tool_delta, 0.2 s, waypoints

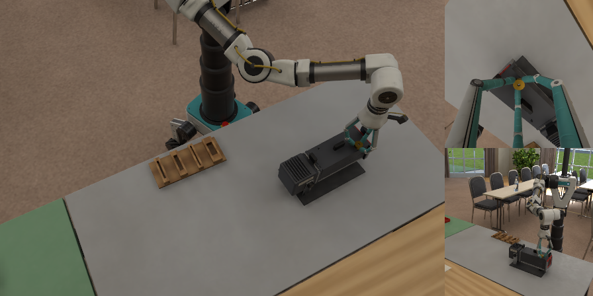R 413 1151 711, 0 100 0, -71 0 -71, 20, tips 0 -15 198, 14 6 199, -17 7 199. Base. Camera 1291, -2 85 52, 100 3 0

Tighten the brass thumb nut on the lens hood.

R500501500500500521485t500515495i476502493m521479489 B500500500
